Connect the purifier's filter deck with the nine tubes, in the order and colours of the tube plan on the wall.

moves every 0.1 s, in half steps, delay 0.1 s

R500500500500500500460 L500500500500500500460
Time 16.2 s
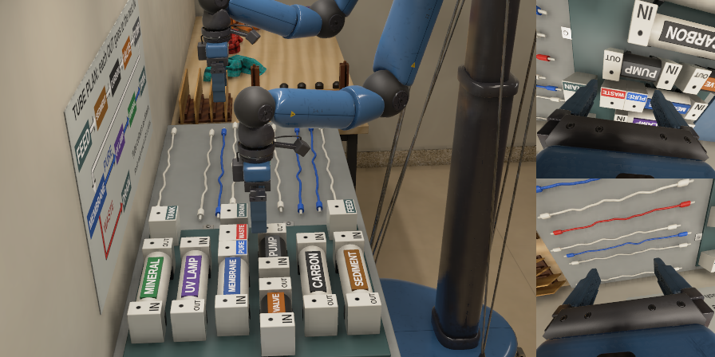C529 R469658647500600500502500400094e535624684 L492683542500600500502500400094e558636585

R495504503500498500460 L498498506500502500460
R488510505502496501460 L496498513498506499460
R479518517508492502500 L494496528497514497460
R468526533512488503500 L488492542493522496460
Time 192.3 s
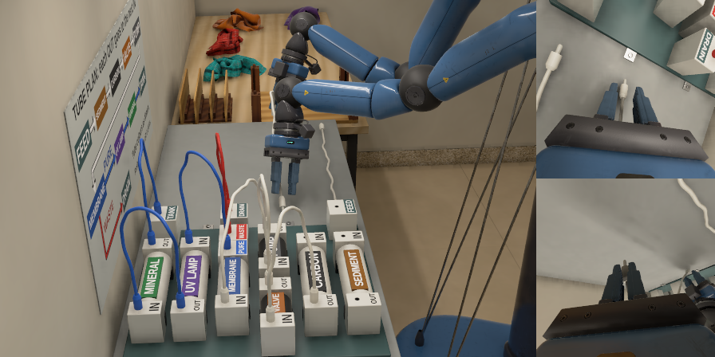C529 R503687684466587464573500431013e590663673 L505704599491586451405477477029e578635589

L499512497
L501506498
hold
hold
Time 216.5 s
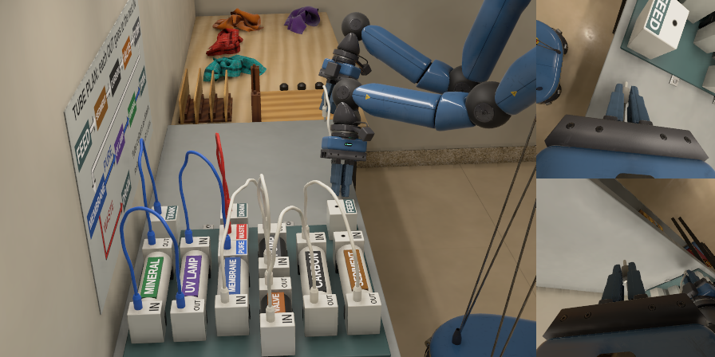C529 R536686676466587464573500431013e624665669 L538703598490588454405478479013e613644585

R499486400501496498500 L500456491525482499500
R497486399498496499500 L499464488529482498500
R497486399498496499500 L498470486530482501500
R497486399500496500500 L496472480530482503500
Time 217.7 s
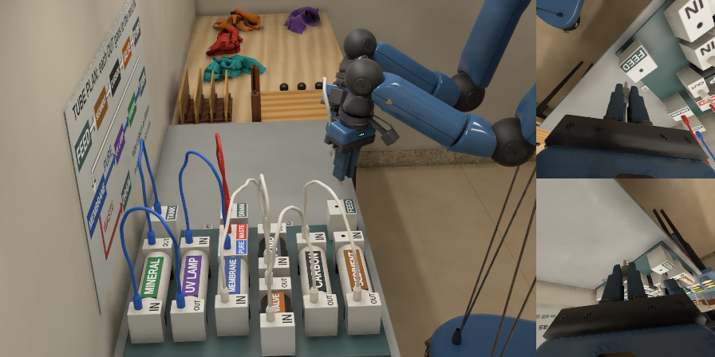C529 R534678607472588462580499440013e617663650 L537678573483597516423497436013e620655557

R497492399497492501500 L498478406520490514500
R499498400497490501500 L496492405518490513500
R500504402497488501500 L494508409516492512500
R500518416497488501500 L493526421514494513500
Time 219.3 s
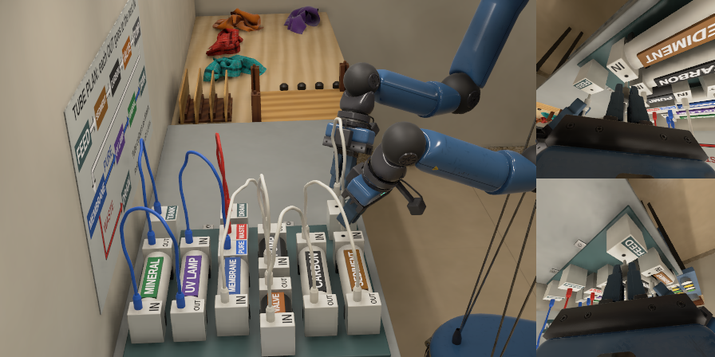C529 R534684571477587456588499452013e611659638 L535684540464587535431500428013e628659542

L502498501
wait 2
R499504502 L502504501
R499508502 L502510501501500498500
R500514500 L502516501
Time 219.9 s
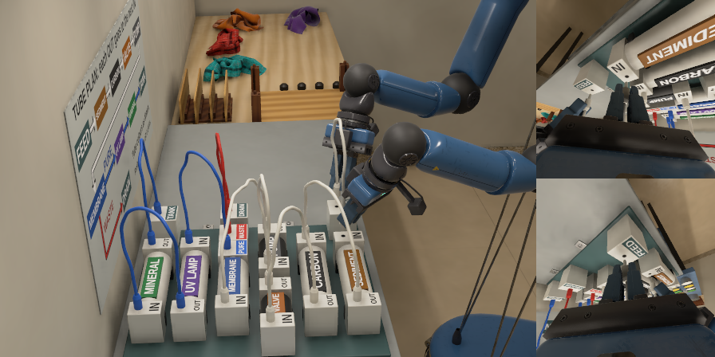C529 R534685571477587456588499452013e611659638 L535685540464587535431501428013e629659542

R501518498 L501518498
R500520500 L501520498
R502518501 L503520499
R502516501 L502518501
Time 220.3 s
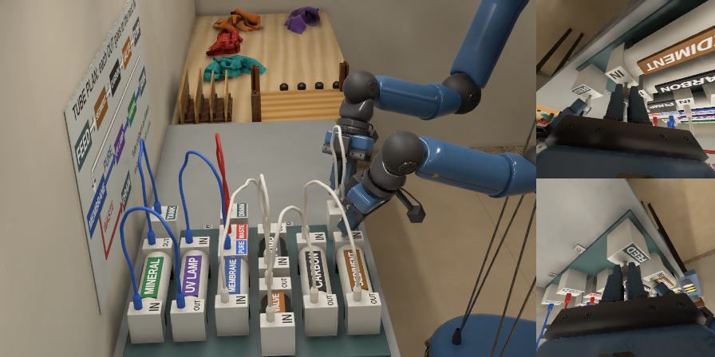C529 R534689571477587455588499452013e612659639 L535689540464586535431500428013e630660543

R502518501 L502518501
hold
L500516500
hold
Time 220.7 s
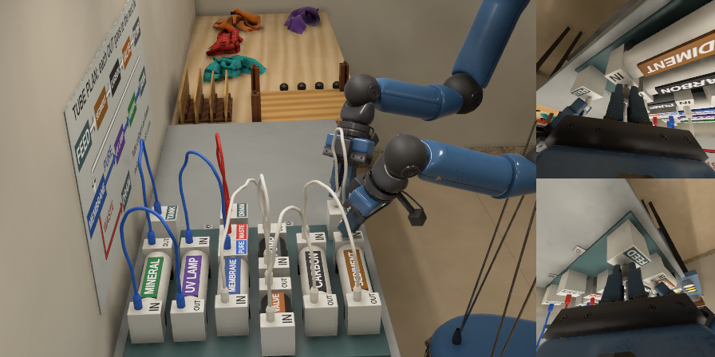C529 R534690571476586455588499452013e613659639 L535690540463586535431500428013e630660543

hold
R499516502504484497500 L500518500498484495500
R496524503506468496500 L500524500498470495500
R496528503506464496500 L500528500498464495500
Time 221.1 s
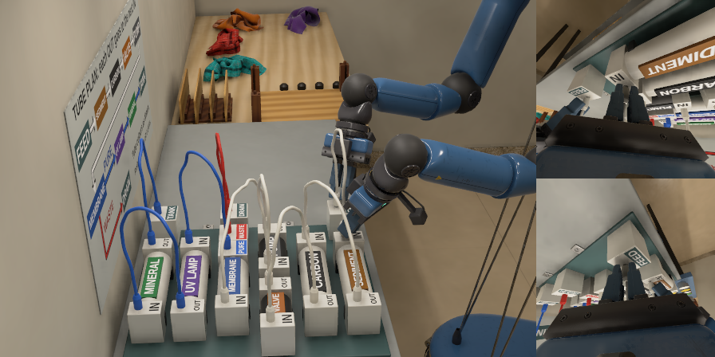C529 R534690571482586453593499463013e610658639 L535690540460586531439500420013e632661544

R494530504506464496500 L500532500499462493500
R494532504508464497500 L500534500499464493500
R494532504508468497500 L500534500500468491500
R496528503508494497500 L499534497498494490500
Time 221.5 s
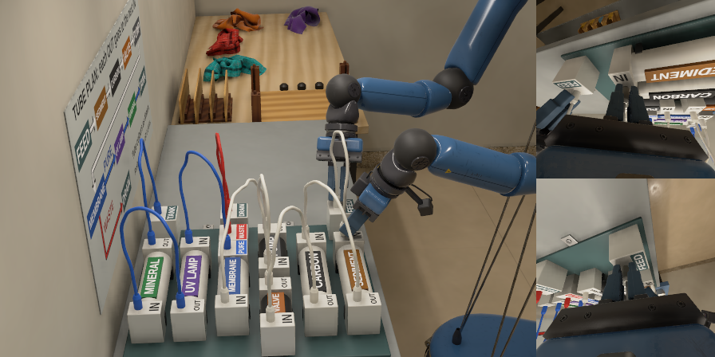C529 R533691571493587450599500486013e606656638 L536690540453586521460500408013e636663546

R498526504506522496500 L498534495498522490500
R499526502506534496500 L498534495498534490500
R499528502506538496500 L498534495497536492500
R499528502505538494500 L498534495495536491500
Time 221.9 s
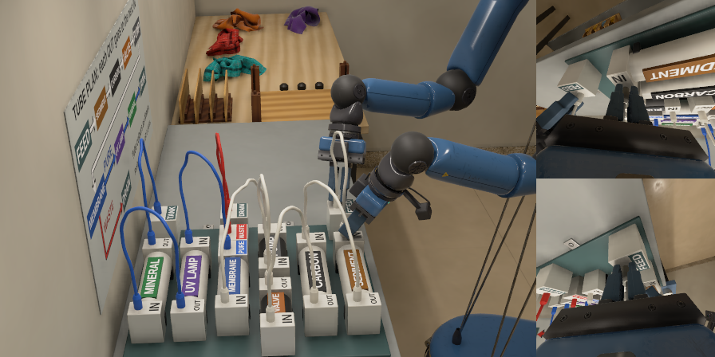C529 R534692571484587453595500468013e609658638 L535691540458586529443500418013e633661544

R499528502505532494500 L498534495495530491500
R496528503507508494500 L497534496497504492500
R496530503507480494500 L499534497497478492500
R496530505506466496500 L500534500497466492500
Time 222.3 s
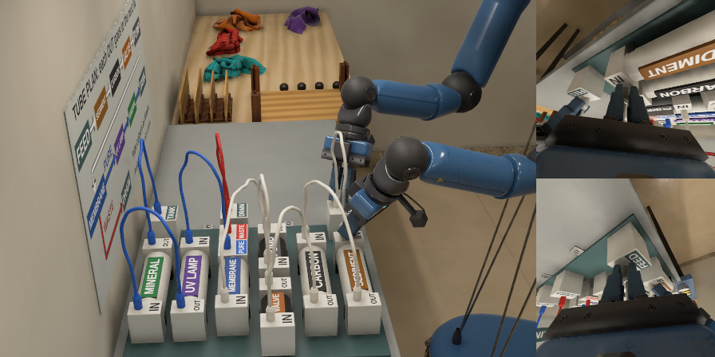C529 R534692571480587454591500459013e611659638 L535691540461586532437500422013e631660543

R494530504506462496500 L500534500497462492500
R494532504507462494500 L500534500498462490500
R494532504506468496500 L500534500498468490500
R496532505506494496500 L499534497500494491500
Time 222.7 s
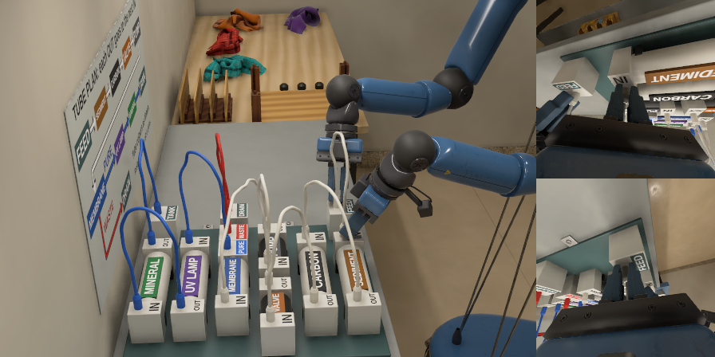C529 R534692571493587451599500486013e606656638 L536691540453586520460500408013e636663546

R496532503508522497500 L498534495500522491500
R499532502508536497500 L498534495498534490500
R499532502507538494500 L498534495495536491500
R499534502507538494500 L496534494497536492500
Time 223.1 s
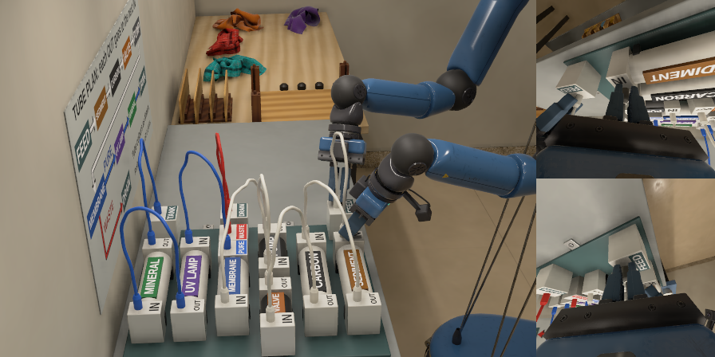C529 R534692571484587453595500468012e609658638 L535692540458586528444500417014e633662545

R499532502506536496500 L498532495497534492500
R499522502504522495500 L497520496496522494500
R499510502502508496500 L498508499500508496500
R500502500 L500500500
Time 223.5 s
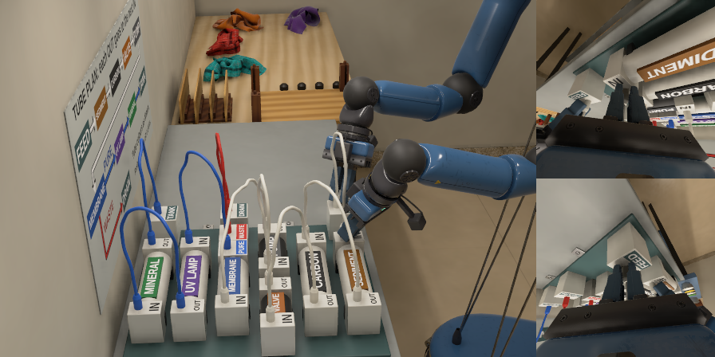C529 R534692571477587456588500453012e612659639 L535692540464586535431500427013e630660543

R500496500501502498500 L499494502
R500494500 L499492502501500498500
L499492502502500501500
hold
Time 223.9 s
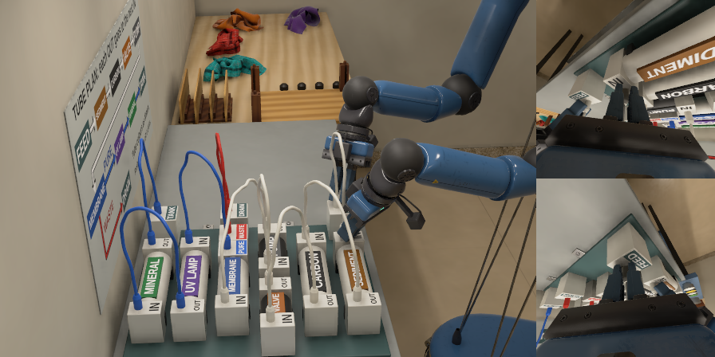C529 R534692571478587457588499452012e613660639 L535692540465587535431501428013e630660543

hold
R502494501497500501517 L499492502502500501516
hold
hold
hold
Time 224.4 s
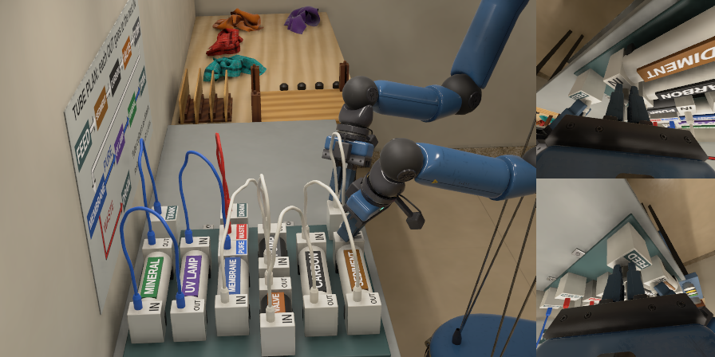C529 R534692571478587456588499452013e613659639 L535692540465587535431501428019e630660543

hold
hold
R503502504 L504502495
R506498512 L510496489
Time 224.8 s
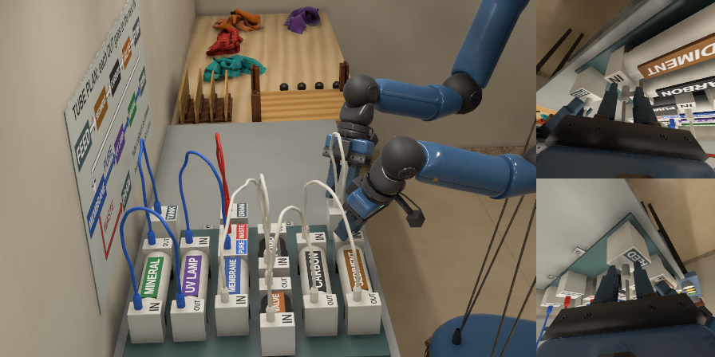C529 R534691571477587456588499452029e613659639 L535691540465587535431501428029e630660543

R513490524 L520486481
R522480537 L533478472
R532472549 L546470464499500502500
R541468555 L555466458
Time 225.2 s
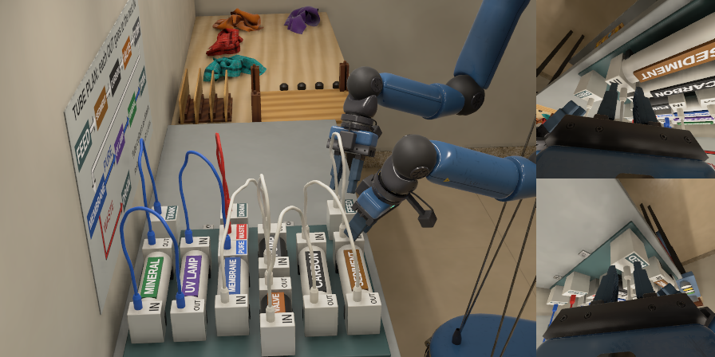C529 R538687577477587456588499452029e615661642 L541687535464587535431501428029e632661542

R547468555 L562466458499498502500
R550470553 L563470461498498504500
R544476543 L553478468
R530484530 L540486477
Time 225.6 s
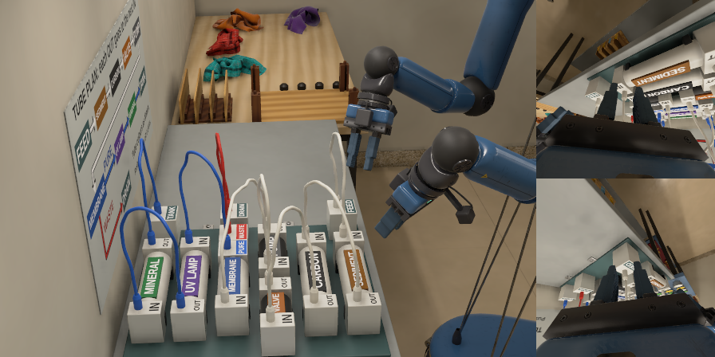C529 R549680590477587456588499452029e625665649 L555680525462586534432499427029e641664540

R516492517 L521492488500500500500
R506498505 L506498496
hold
hold
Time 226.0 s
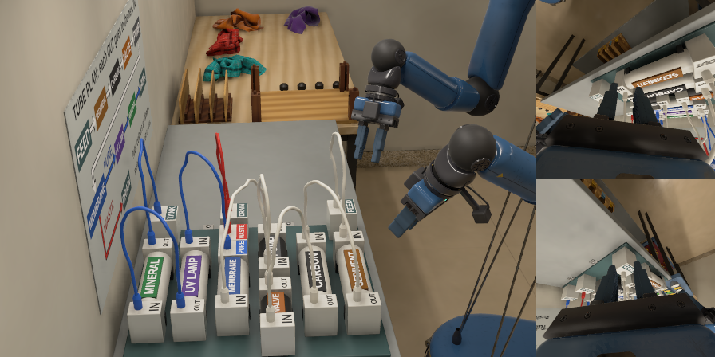C529 R551679592477587456588499452029e627666650 L558678523462586534432498427029e642664540

hold
hold
hold
R501498498
hold
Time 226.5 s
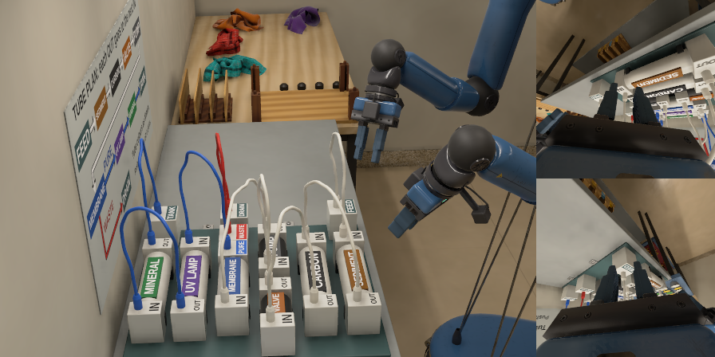C529 R551679592477587456588499452029e627666650 L558678523462586534432499427029e642664540

hold
hold
hold
hold
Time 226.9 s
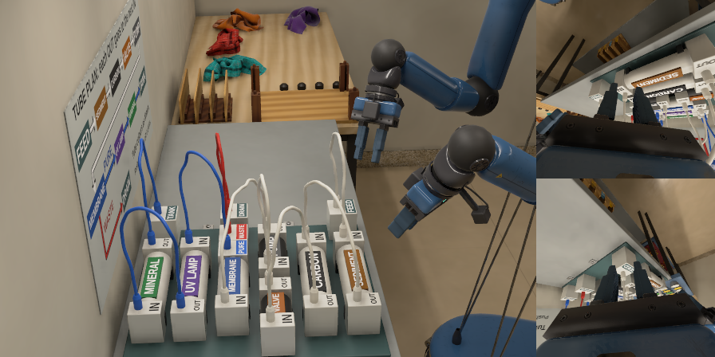C529 R551678592477587456588499452029e627666650 L558679523462586534432499427029e642664540

hold
hold
hold
hold
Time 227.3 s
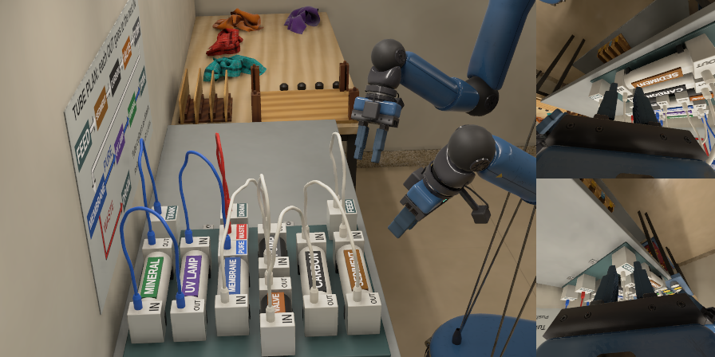C529 R551678592477587456588499452029e627666650 L558679523462586534432499427029e642664540

done
